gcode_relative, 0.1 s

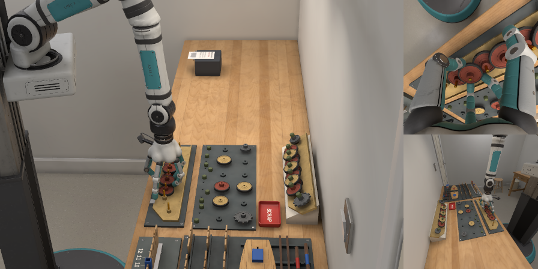R 411 -175 35, -1 0 -100, 98 -20 -1, 46, tips 0 -29 145, 89 -29 145, 17 25 146, -19 26 146, -89 -29 145. Base. Camera 293 -1779 1173, 12 84 -52, 99 -17 -4

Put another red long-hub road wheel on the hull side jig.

G91 G1 X-0.2 Y-0.4 Z-0.4 A0.0 B0.0 C0.0 S30.9
M100 (thumb) 0.0 -8.5 4.4
M100 (middle) 5.2 6.1 3.9
M100 (ring) -5.9 7.5 4.5
